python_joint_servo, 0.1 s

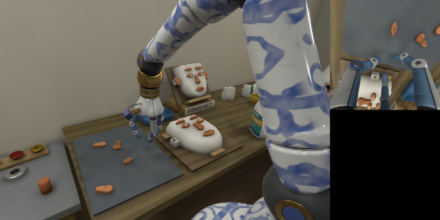R joints -4 17 -7 110 4 50 14, 487 -10 80, 6 1 -100, 95 -32 5, 44, tips 0 -18 147, 27 15 147, -36 21 147. Torso joints 542. Base. Camera 43 309 431, 68 -60 -42, -66 -75 1
arm.servo_j([-0.073, 0.297, -0.123, 1.921, 0.064, 0.871, 0.245])
arm.gripper.move(0.044)
arm.move_thumb(0.000, -0.018, 0.147)
arm.move_index(0.027, 0.015, 0.147)
arm.move_middle(-0.036, 0.021, 0.147)
torso.move(0.542)
base.move(0.000, 0.000, 0.000)

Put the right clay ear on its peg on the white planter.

arm.servo_j([-0.161, 0.305, -0.104, 1.937, 0.069, 0.855, 0.409])
arm.gripper.move(0.043)
arm.move_middle(-0.035, 0.020, 0.147)
